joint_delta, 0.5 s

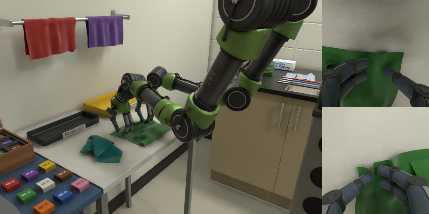R joints -14 16 86 -12 -64 -161, 624 -110 17, 1 0 -100, -100 6 -1, 8, tips 0 -13 145, 12 12 146, -12 12 147. L joints -20 20 82 -15 -65 -157, 629 48 25, 0 0 -100, 100 1 0, 24, tips 0 22 146, 12 -19 147, -12 -19 146. Torso joints 660. Base. Camera -88 822 549, 52 -77 -37, -83 -56 2

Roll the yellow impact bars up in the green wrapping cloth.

R501501498506498493492t500523489i500482492m500481492 L496502503498495503507t500503500i500496500m500496500 B500500500
